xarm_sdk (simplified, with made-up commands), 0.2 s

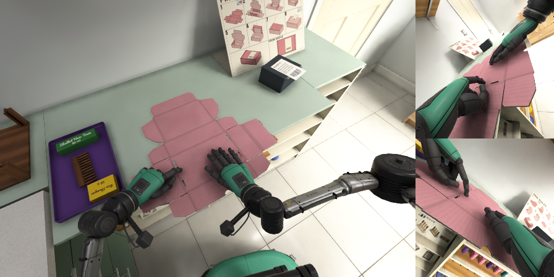R 434 87 863, 36 11 -93, 89 27 37, 22, tips 56 104 74, 26 136 104, 5 146 110, -17 139 105, -39 123 85. L 444 270 887, 26 -23 -94, -68 64 -35, 0, tips 33 -78 94, 30 -110 121, 6 -40 64, -10 -37 59, -22 -38 54. Base. Camera 207 172 1464, 55 -9 -83, -21 -98 -3
right.set_servo_cartesian([434.1, 86.8, 863.3, 158.0, 0.2, 107.0])
right.set_gripper_position(195)
right.move_thumb(55.5, 103.7, 74.2)
right.move_index(26.4, 135.8, 104.5)
right.move_middle(4.7, 145.6, 109.7)
right.move_ring(-17.2, 138.9, 104.5)
right.move_little(-39.5, 122.7, 85.3)
left.set_servo_cartesian([443.8, 270.0, 887.0, -159.7, 0.3, -133.3])
left.set_gripper_position(0)
left.move_thumb(33.0, -78.4, 94.0)
left.move_index(29.6, -110.3, 120.7)
left.move_middle(5.6, -40.3, 64.0)
left.move_ring(-9.8, -37.4, 58.9)
left.move_little(-22.2, -37.8, 54.0)
base.move(0.0, 0.0, 0.0)

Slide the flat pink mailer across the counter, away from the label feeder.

right.set_servo_cartesian([427.8, 88.9, 867.9, 159.4, 0.1, 106.9])
right.set_gripper_position(185)
right.move_thumb(55.8, 103.6, 73.9)
right.move_index(26.4, 139.8, 101.5)
right.move_middle(4.7, 141.6, 113.7)
right.move_ring(-17.2, 142.9, 99.5)
left.set_servo_cartesian([442.2, 271.6, 878.9, -161.6, 0.4, -133.6])
left.move_thumb(33.1, -78.4, 94.0)
left.move_index(27.8, -89.7, 125.4)
left.move_middle(5.7, -40.6, 64.2)
left.move_ring(-9.8, -37.2, 59.1)
left.move_little(-22.1, -37.8, 54.0)
base.move(0.2, 0.0, 0.0)
